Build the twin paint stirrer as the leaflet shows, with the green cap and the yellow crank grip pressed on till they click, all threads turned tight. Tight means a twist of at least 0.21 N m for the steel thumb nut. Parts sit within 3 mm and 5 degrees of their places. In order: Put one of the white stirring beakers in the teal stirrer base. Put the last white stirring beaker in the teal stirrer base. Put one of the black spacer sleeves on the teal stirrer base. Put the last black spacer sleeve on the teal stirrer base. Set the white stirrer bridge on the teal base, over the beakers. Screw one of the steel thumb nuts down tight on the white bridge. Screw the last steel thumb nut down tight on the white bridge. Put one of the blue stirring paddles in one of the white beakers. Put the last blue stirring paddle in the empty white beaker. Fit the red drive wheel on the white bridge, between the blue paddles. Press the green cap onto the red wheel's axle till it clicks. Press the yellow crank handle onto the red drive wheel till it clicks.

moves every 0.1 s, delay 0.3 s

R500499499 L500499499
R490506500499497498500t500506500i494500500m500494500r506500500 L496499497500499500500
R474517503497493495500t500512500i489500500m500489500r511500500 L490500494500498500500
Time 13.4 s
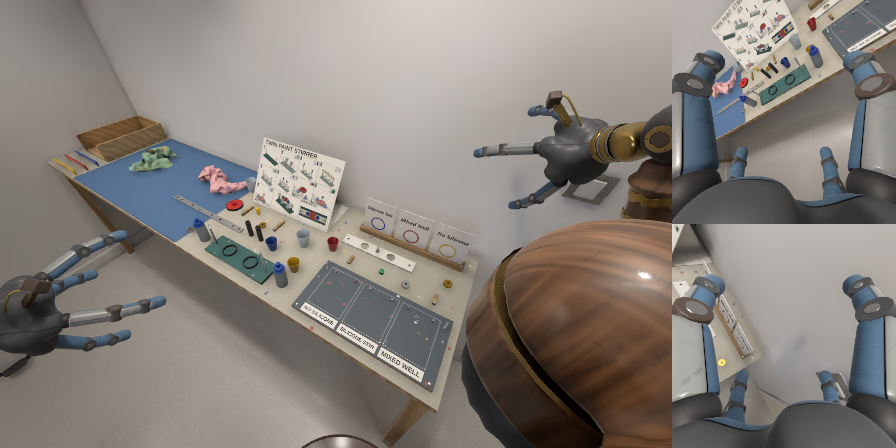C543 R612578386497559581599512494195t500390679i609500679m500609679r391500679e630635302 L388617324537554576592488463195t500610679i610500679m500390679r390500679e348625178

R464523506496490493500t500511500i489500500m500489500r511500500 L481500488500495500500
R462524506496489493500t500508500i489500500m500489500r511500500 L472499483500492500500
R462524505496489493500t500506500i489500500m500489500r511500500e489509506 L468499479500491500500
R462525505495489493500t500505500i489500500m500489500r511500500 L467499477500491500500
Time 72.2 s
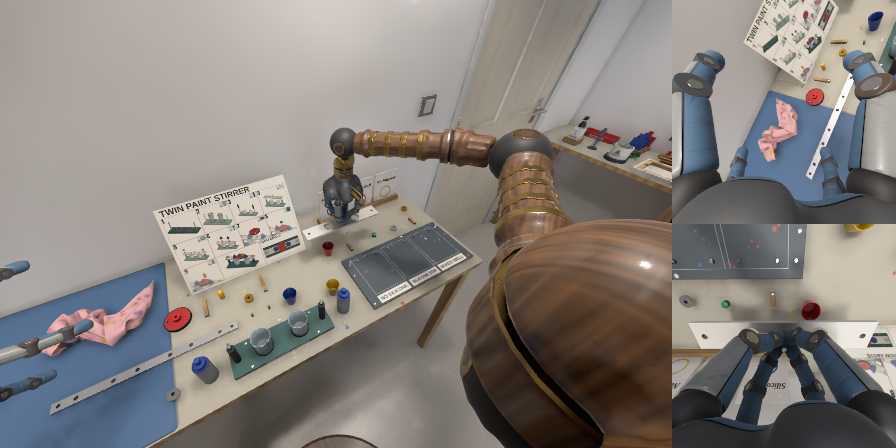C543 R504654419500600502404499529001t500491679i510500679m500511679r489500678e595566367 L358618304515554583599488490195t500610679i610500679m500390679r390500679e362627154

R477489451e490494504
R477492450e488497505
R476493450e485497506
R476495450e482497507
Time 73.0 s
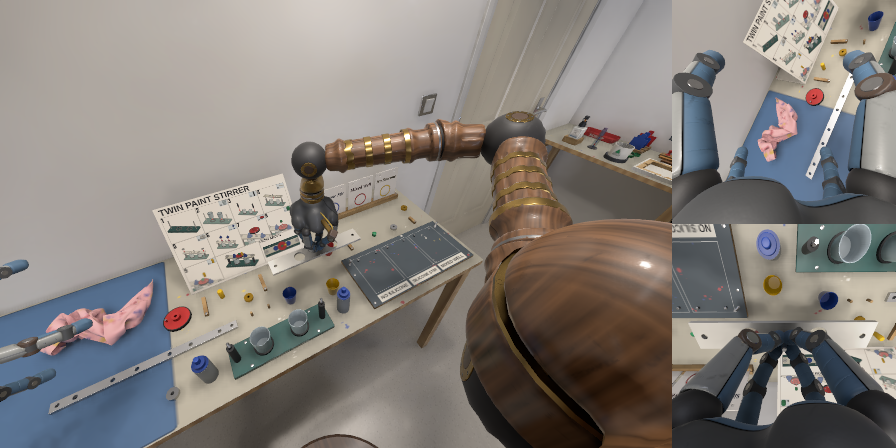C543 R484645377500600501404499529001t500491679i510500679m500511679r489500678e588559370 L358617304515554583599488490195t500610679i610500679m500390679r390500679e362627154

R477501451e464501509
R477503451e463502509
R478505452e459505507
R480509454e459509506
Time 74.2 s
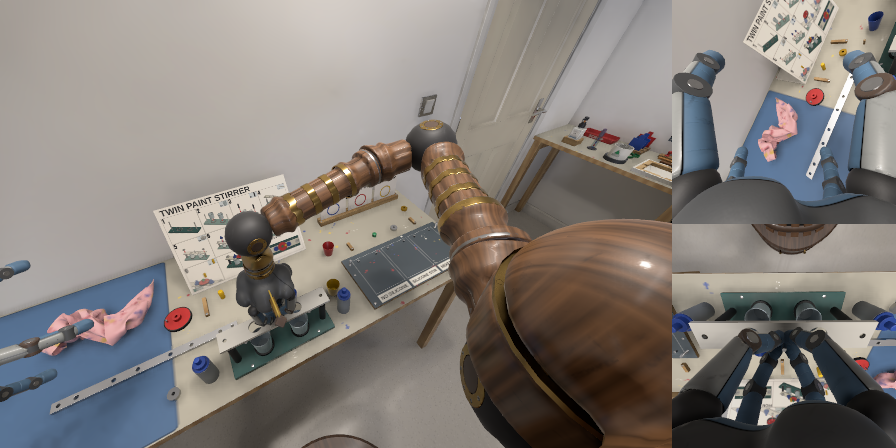C543 R461655330500600500404500529001t500491679i510500679m500511679r489500678e552566378 L359617304515554583599488490195t500610679i610500679m500390679r390500679e362627154

hold
hold
hold
hold
R502499500
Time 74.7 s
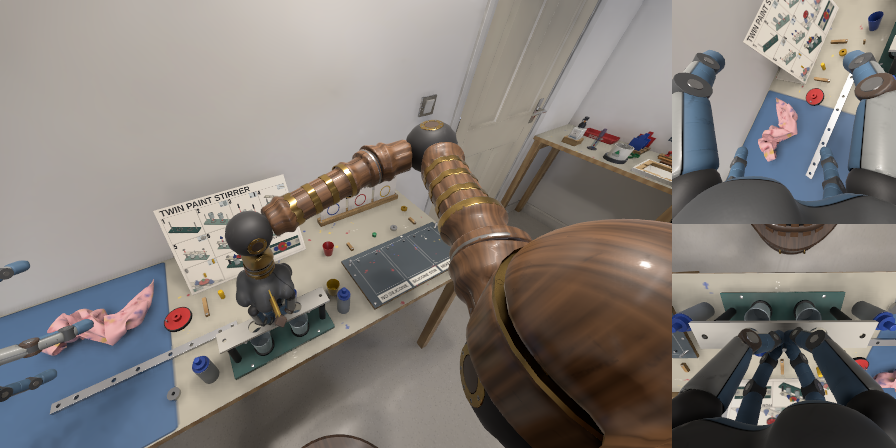C543 R461654330500600500404500529001t500491679i510500679m500511679r489500678e552566378 L359617304515554583599488490195t500610679i610500679m500390679r390500679e362627154

hold
R502500500
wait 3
R502500499
R502502499
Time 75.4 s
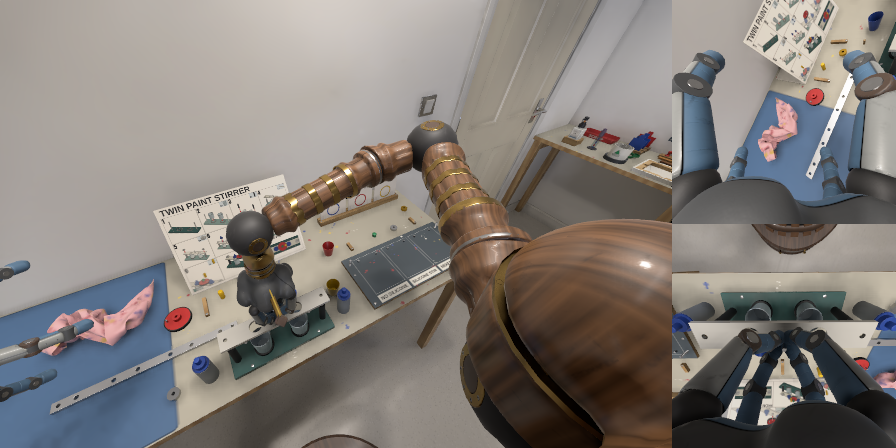C543 R461655330500600500404500529001t500491679i510500679m500511679r489500678e552566378 L359617304515554583599488490195t500610679i610500679m500390679r390500679e362627154

R502504500
R502505500
R502505499
R502505499
R501505499
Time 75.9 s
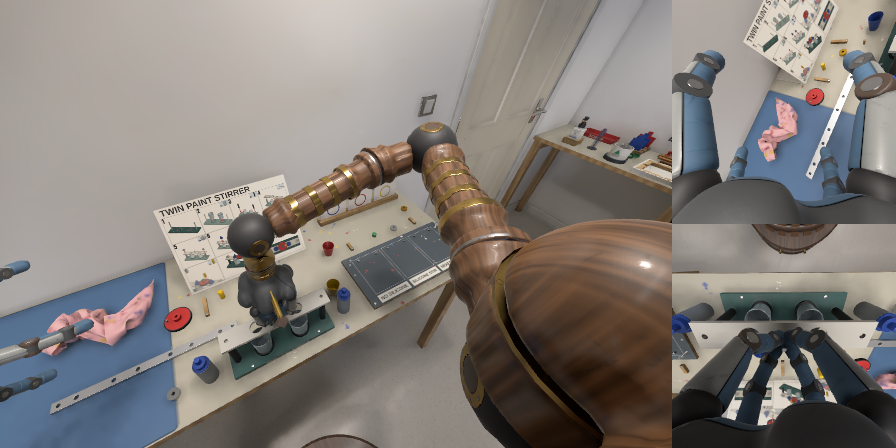C543 R461656330500600500404500529001t500491679i510500679m500511679r489500678e552567378 L359617304515554583599488490195t500610679i610500679m500390679r390500679e362627154

R501504500
R501504500
R501505500
R501505499
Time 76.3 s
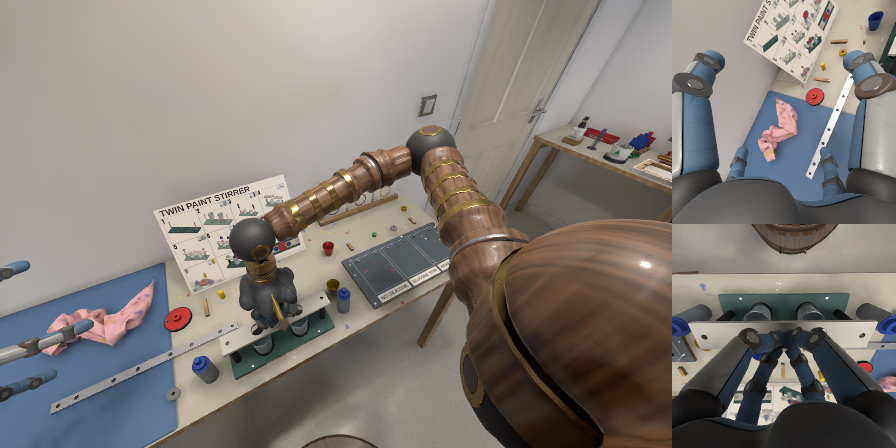C543 R461659330500600500404500529001t500491679i510500679m500511679r489500678e552569378 L359617304515554583599488490195t500610679i610500679m500390679r390500679e362627154

R502504499
R502504500e499499500
R501505500
R501505499
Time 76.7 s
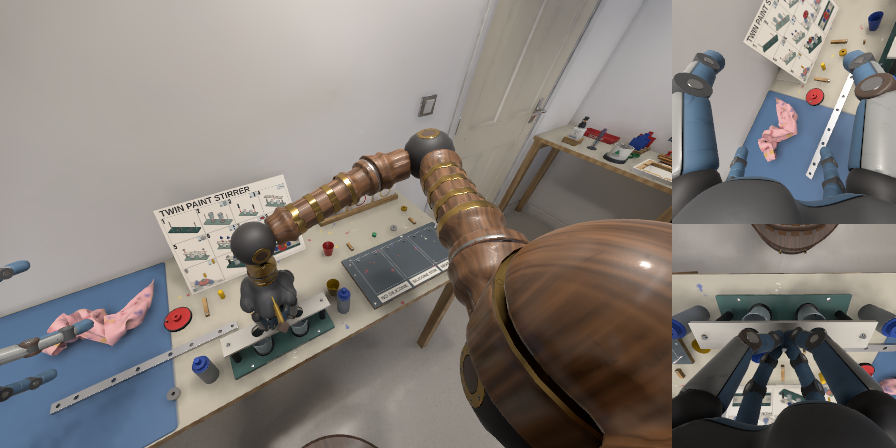C543 R461661330500600500404500529001t500491679i510500679m500511679r489500678e552571378 L359617304515554583599488490195t500610679i610500679m500390679r390500679e362627154

R502504499
R502503500
hold
hold
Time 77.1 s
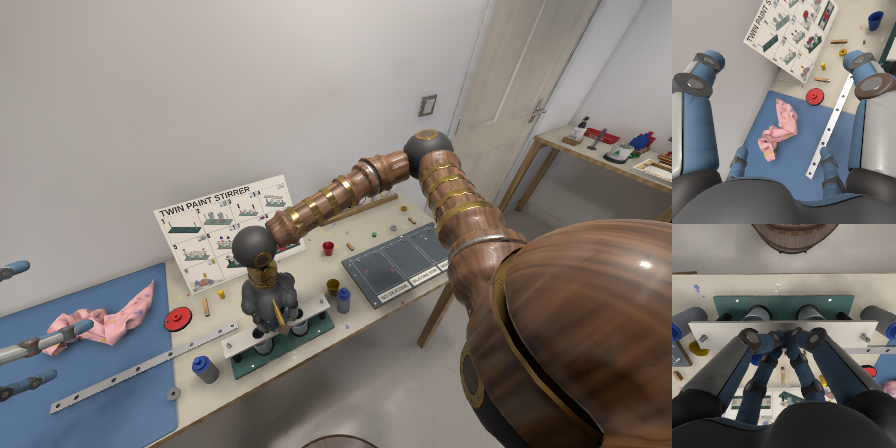C543 R461664330500600500404500529001t500491679i510500679m500511679r489500678e552571378 L359617304515554583599488490195t500610679i610500679m500390679r390500679e362627154

Ri473499481m501473481
R501500499t500509495i486499492m500486492r513500492
Rt500499500i499500500m500499500r500500501
Ri501500500m500501500r499500500
Rt500499500i502500500m500502500r499500500
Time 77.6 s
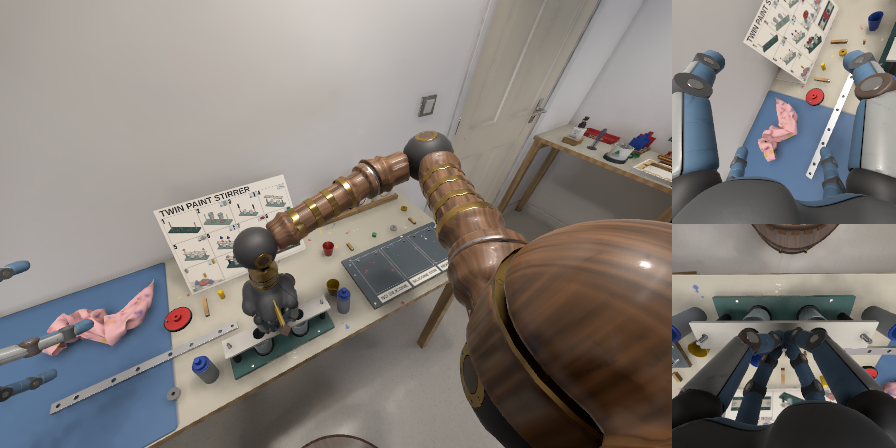C543 R462664330500600500404500529001t500491679i510500679m500511679r489500678e552572378 L359617304515554583599488490195t500610679i610500679m500390679r390500679e362627154

Rt500499499i502500499m500502499r498500499
R501501500t500497499i503500499m500503499r497500499
Rt500490499i510500499m500509499r491500499
Ri509500500m500507500r492500500
Rt500494501r495500501
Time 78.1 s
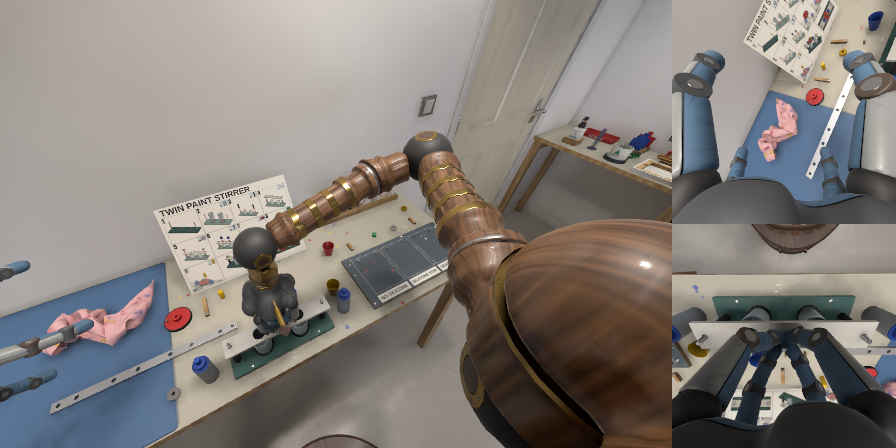C543 R461665330500600500404500529007t500488679i512500679m500514679r486500679e552572378 L359617304515554583599488490195t500610679i610500679m500390679r390500679e362627154

R502494499t500497501i504500501m500503501r497500501
R502481499t500493501i508500501m500508501r493500501
R500471498501500503500t500488500i513500500m500513500r488500500
R495468495503500509500t500489500r489500500
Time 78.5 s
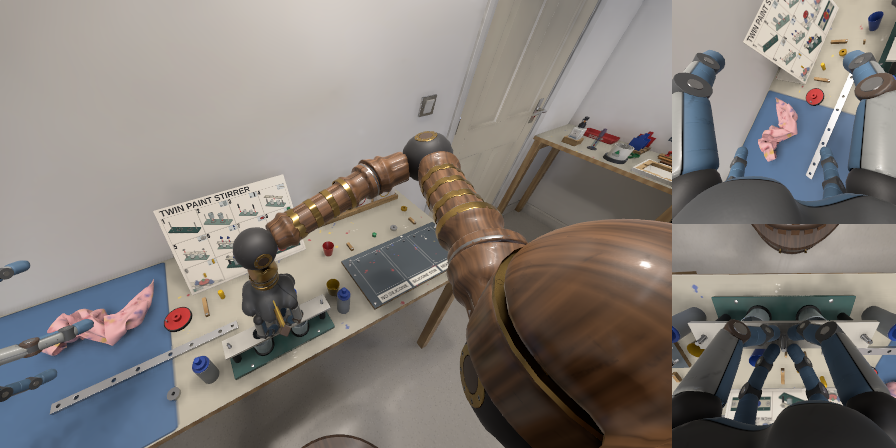C543 R461665330500600500404500529023t500478679i521500679m500521678r478500679e552572378 L359617304515554583599488490195t500610679i610500679m500390679r390500679e362627154

R489470491505500513500e508489499
R481476486506500515500e498492500
R473483482506499515500
R465488478505499512500
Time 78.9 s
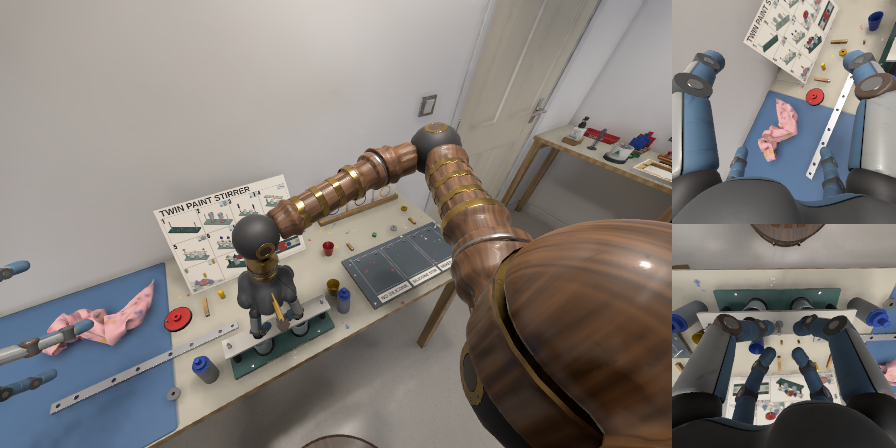C543 R459652329491600503405490529046t500467679i532500679m500533678r468500679e555567378 L359617304515553583599488490195t500610679i610500679m500390679r390500679e362627154

R460492475503500507500e451506499
R456496474e443504497
R456500473e441506493
R458504473e443508490
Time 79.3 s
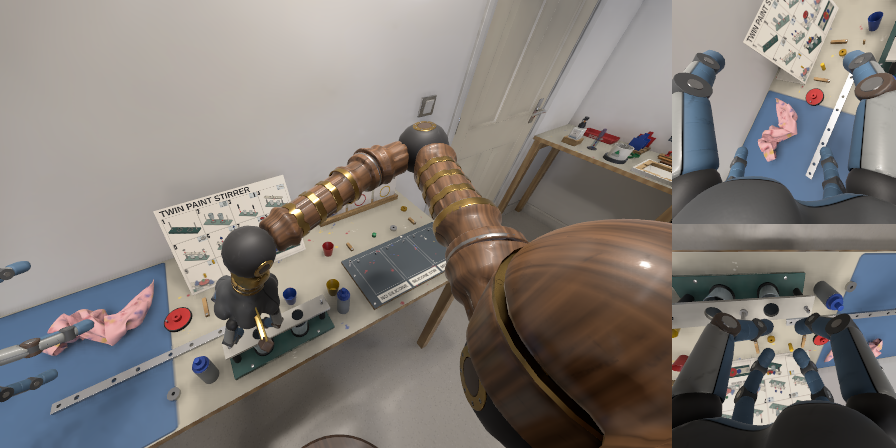C543 R445646321473596511408471526049t500466679i534500679m500534678r466500679e547567378 L358618304515554583599488490195t500610679i610500679m500390679r390500679e362628154

R459508474e447508487
R460512475e450510485
R460517476499500500500e453513483
R461522478498499496500
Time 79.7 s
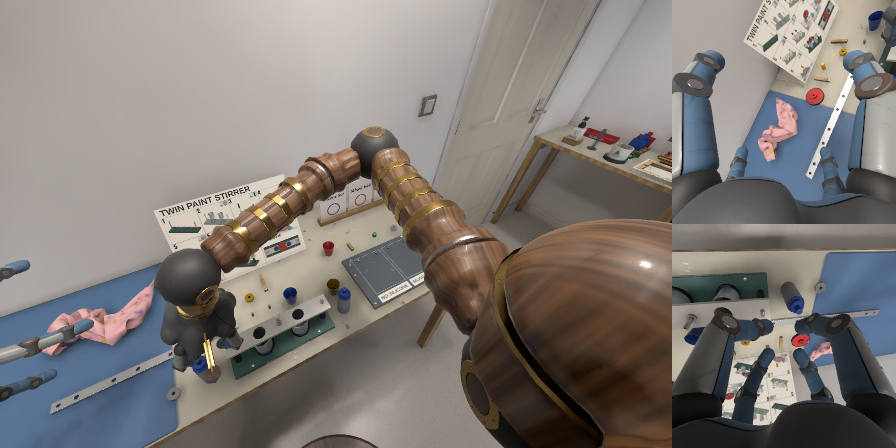C543 R426647310472595511408470527049t500466679i534500679m500534678r466500679e522568375 L359618304515554583599488490195t500610679i610500679m500390679r390500679e363627154

R465528480497499492500
R469534482495500488500
R475539486494500486500e463524475
R484541491494500487500e470523477
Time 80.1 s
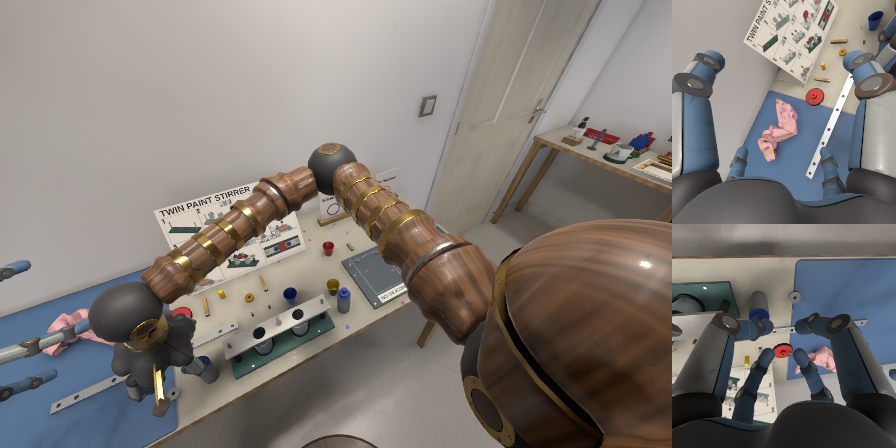C543 R408655300477597509407475527049t500466679i534500679m500534678r466500679e500573368 L359617305515554583599488490195t500610679i610500679m500390679r390500679e362627155

R492538495496500491500
R497530498498500496500
R500519500499500499500
R502508500
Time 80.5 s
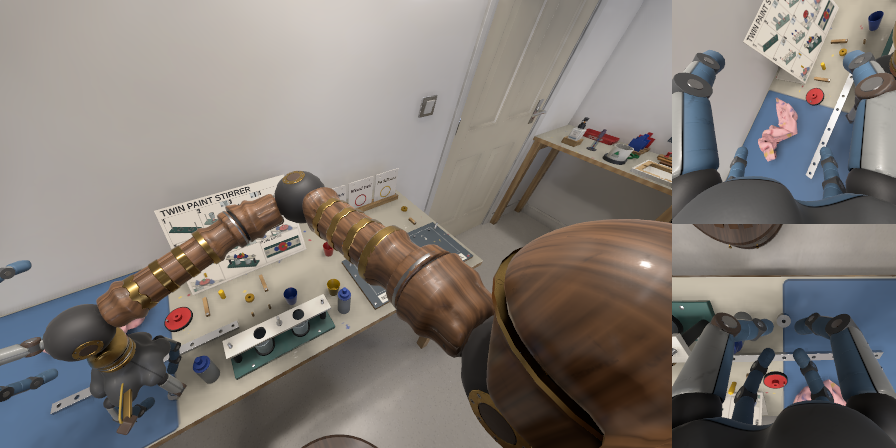C543 R399673294498600501404497528049t500466679i534500679m500534678r466500679e483583357 L359618305515554583599488490195t500610679i610500679m500390679r390500679e363627155

hold
hold
hold
hold
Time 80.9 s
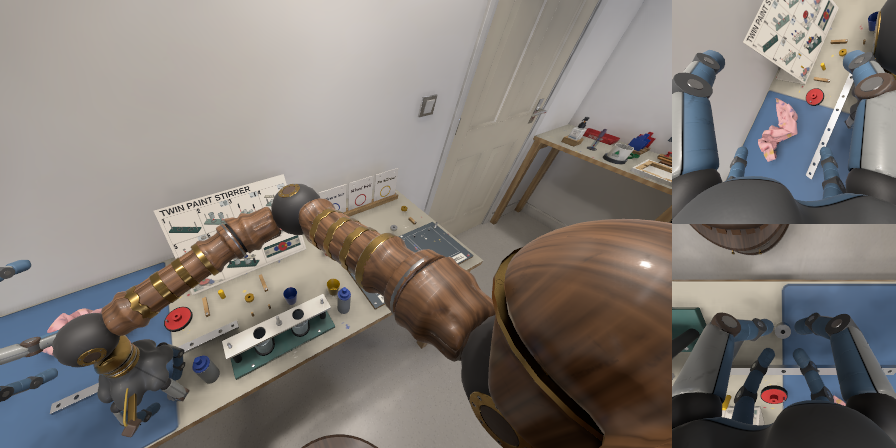C543 R398680294500600499404500528049t500466679i534500679m500534678r466500679e481589354 L359617305515554583599488490195t500610679i610500679m500390679r390500679e363627155

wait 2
Rt500505500i496500500m500497500r505500500
Ri495500500m500496500
Rt500506500r505500500
Rt500506500i495500500m500496500r505500500
Rt500505500i495500500m500496500r505500500
Rt500506500i495500500m500496500r505500500
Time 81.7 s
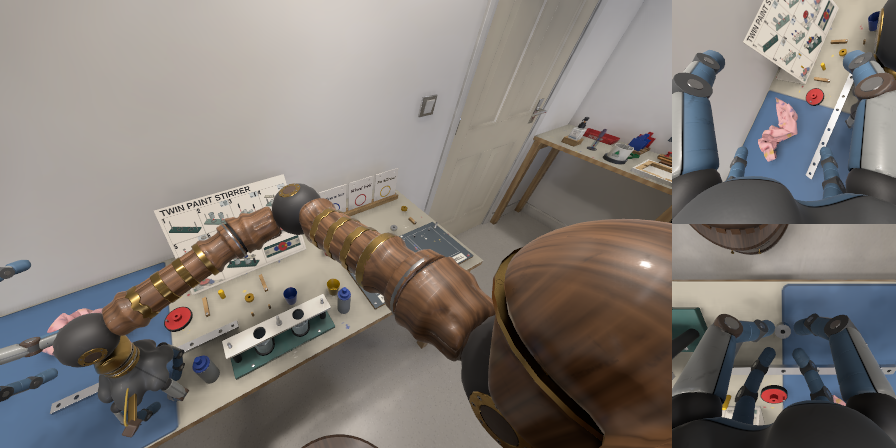C543 R398680294500600500404500528044t500469679i532500679m500532678r469500679e481589354 L359617305515554583599488490195t500610679i610500679m500390679r390500679e363627155

Rt500506500i495500500m500496500r506500500
R501500500t500506500i495500500m500496500r506500500
R501503500t500506500i495500500m500496500r506500500
Rt500506500i494500500m500495501r506500500
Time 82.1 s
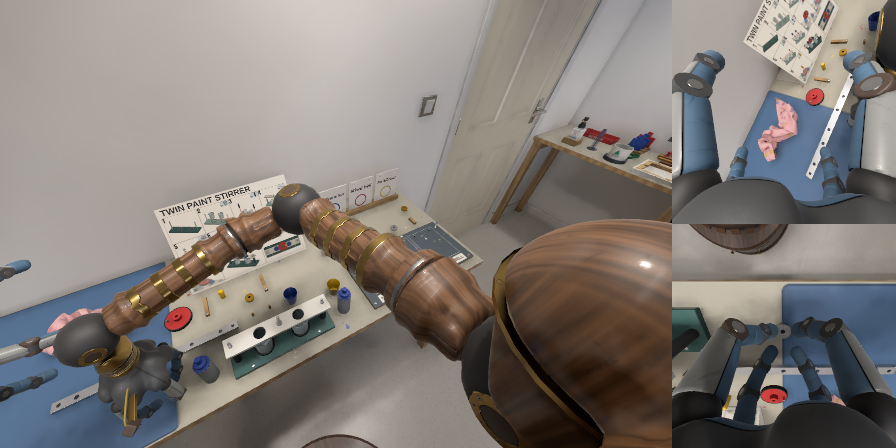C543 R398680294500600500404500528034t500475679i527500679m500528679r474500679e481589354 L359617305515554583599488490195t500610679i610500679m500390679r390500679e363627155

Rt500506500i494500500m500495501r506500500
Rt500506500i494500500m500495500r506500500
Rt500506499i494500499m500493499r507500499
Rt500506499i494500499m500493499r507500499
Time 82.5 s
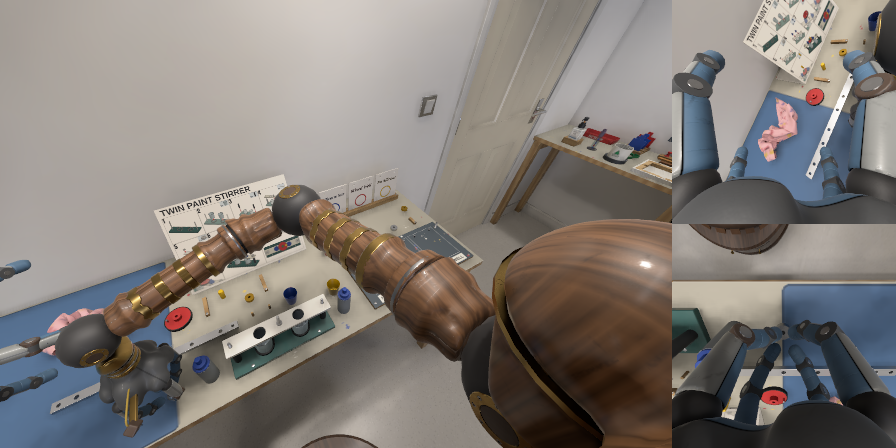C543 R398681294500600500404500528020t500484679i521500679m500523679r481500679e481590354 L359617305515554583599488490195t500610679i610500679m500390679r390500679e363627155

Rt500505499i494500499r507500499
Rt500495500i501500500m500498500r498500499
Rt500487501i507499500m500506500r492499499
Rt500484500i512499499m500511500r487499498
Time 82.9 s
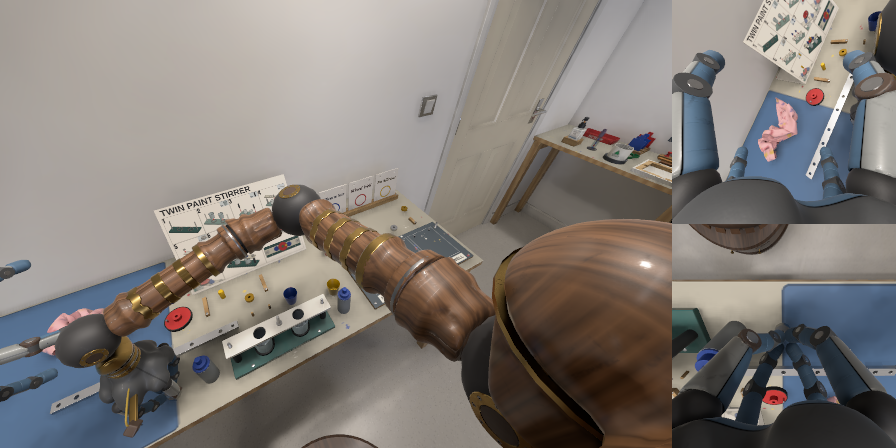C543 R398681294500600500404500528007t500490679i514500679m500516679r487500680e481590354 L359617305515554583599488490195t500610679i610500679m500390679r390500679e363627155

Rt500483500i517500500m500516500r483500500
Rt500486499i516500500m500516500r484500500
hold
hold
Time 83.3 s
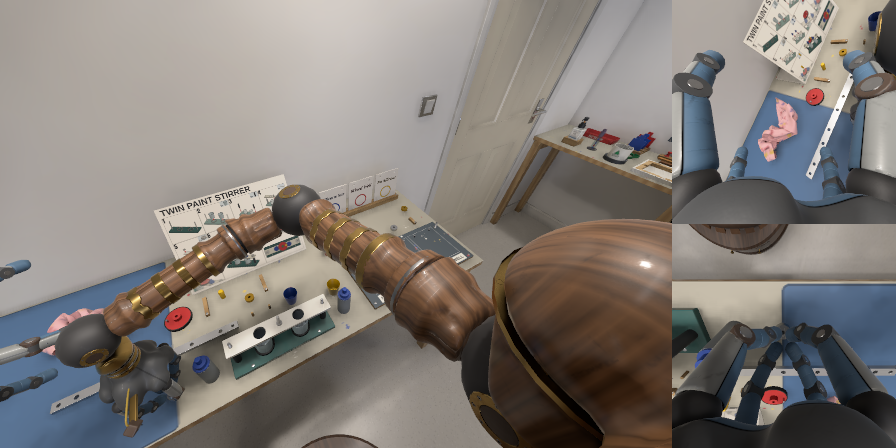C543 R398681294500600500404500528020t500479680i519500679m500519679r482500679e481590354 L359617305515554583599488490195t500610679i610500679m500390679r390500679e363627155

hold
hold
hold
R502489500
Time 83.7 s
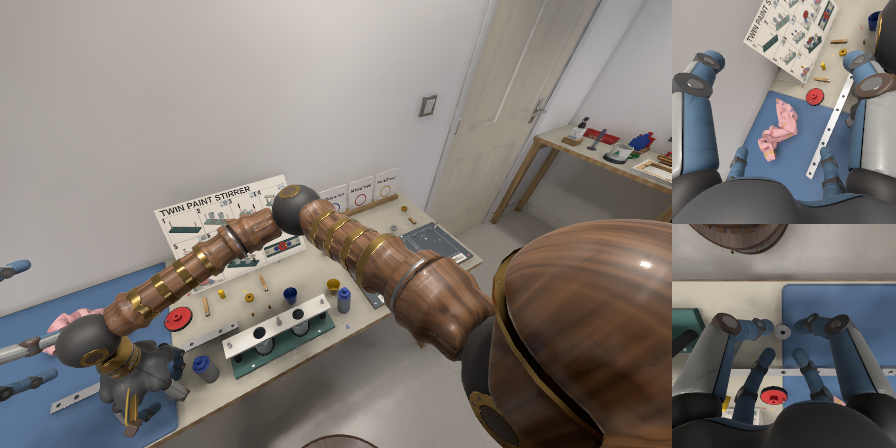C543 R398681294500600500404500528049t500466679i534500679m500534679r466500679e481590354 L359617305515554583599488490195t500610679i610500679m500390679r390500679e363627155

R502479500e498488501
R501475499e497484501
R501477499
R501485499
hold
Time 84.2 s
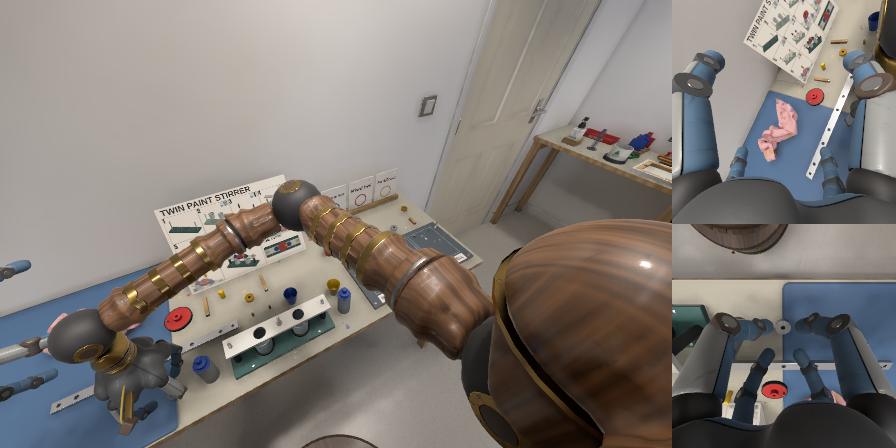C543 R398675294500600500404500528050t500465679i534500679m500535679r466500679e481587355 L359617305515554583599488490195t500610679i610500679m500390679r390500679e363627155

hold
hold
hold
hold
hold
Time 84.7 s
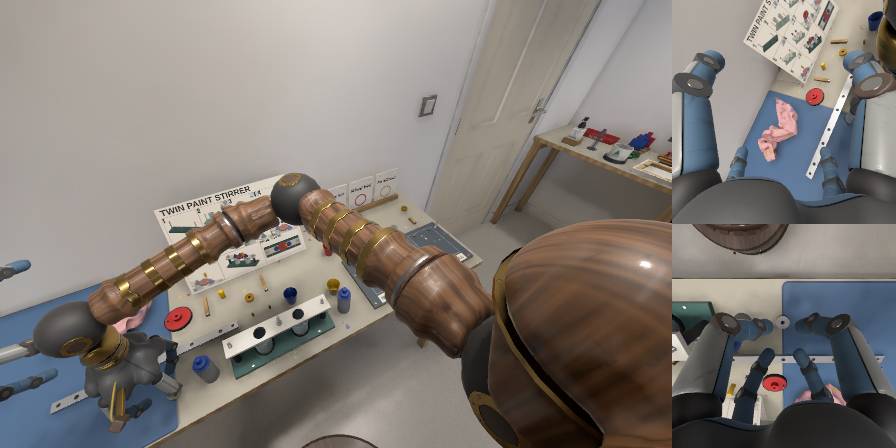C543 R398670294500600500404500528050t500465679i534500679m500535679r466500679e481584355 L359617305515554583599488490195t500610679i610500679m500390679r390500679e363627155

L483499486
L464499473
L456499467
L456499468
L457499470e506504497
L457498470e504509504
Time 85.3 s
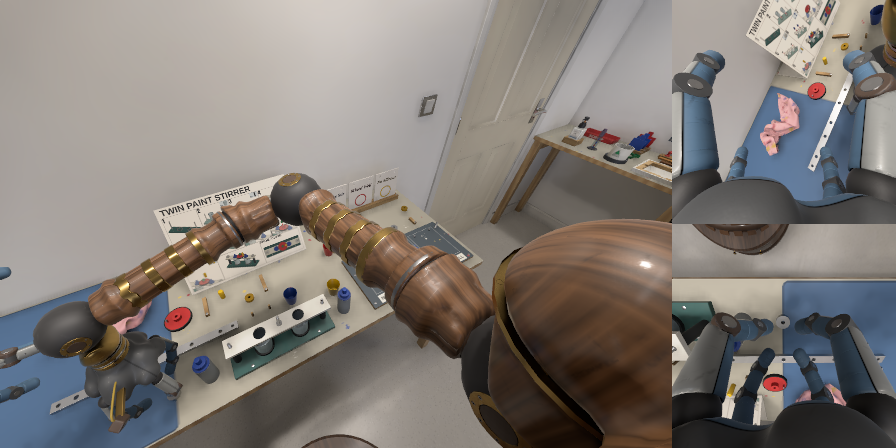C543 R398670294500600499404500528050t500465679i534500679m500535679r466500679e481584355 L351617299515554583599488490195t500610679i610500679m500390679r390500679e365626150

L457499470e502513510
L460499472e501517517
L476499483e499513515
hold
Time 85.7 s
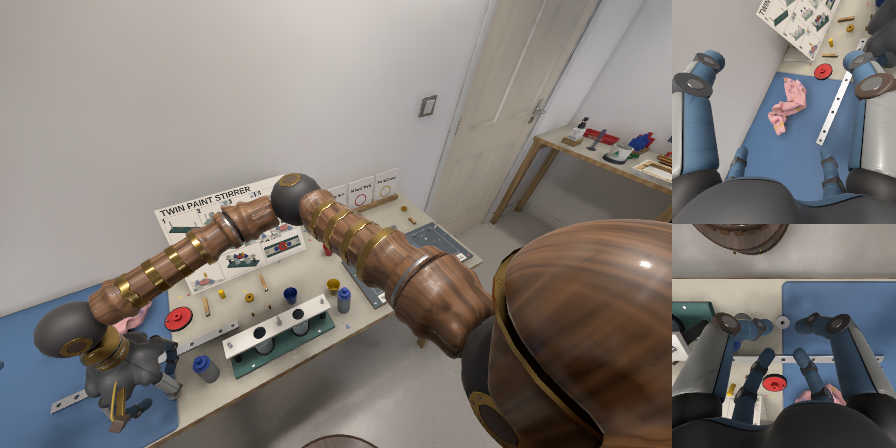C543 R398670294500600500404500528050t500465679i534500679m500535679r466500679e481584355 L331617285516553583599488489195t500610679i610500679m500390679r390500679e369628148

R502499500 L502499500
hold
hold
hold
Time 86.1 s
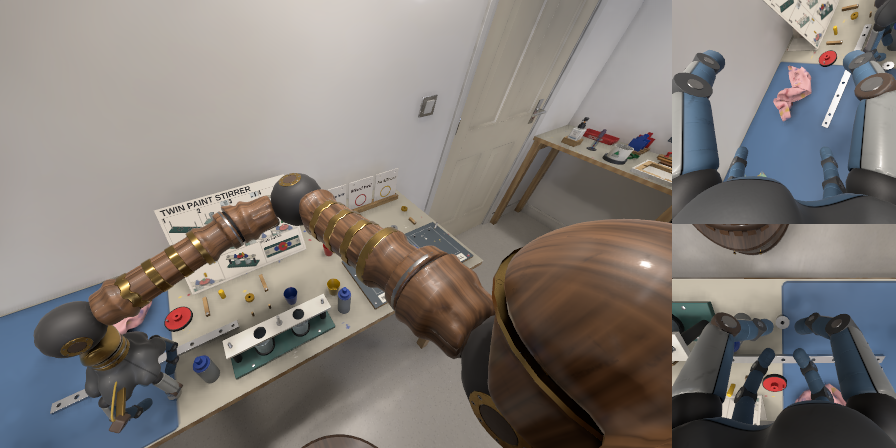C543 R398671294500600500404500528050t500465679i534500679m500535679r466500679e482584355 L320617277516553583599488489195t500610679i610500679m500390679r390500679e369633152

L502499500
L503498500
hold
hold
hold
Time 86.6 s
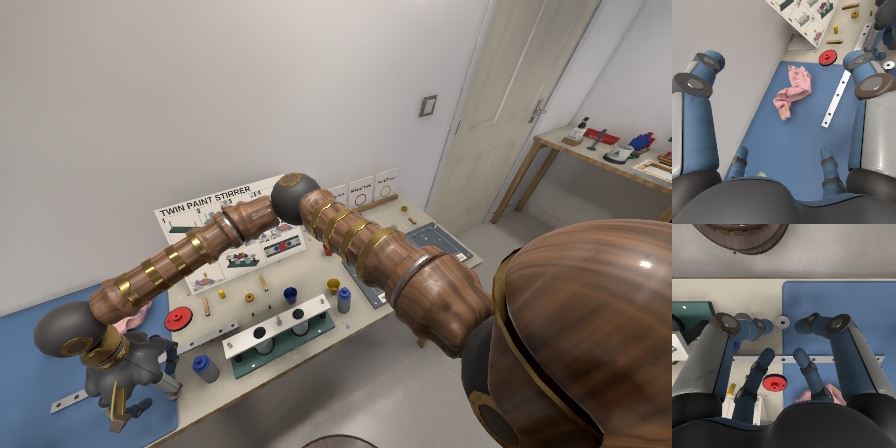C543 R398670294500600500404500528050t500465679i534500679m500535679r466500679e481584355 L320617278515554583599488490195t500610679i610500679m500390679r390500679e369633152

R501500501
R501503502501500500500
R502513502 L502499500
R502521501
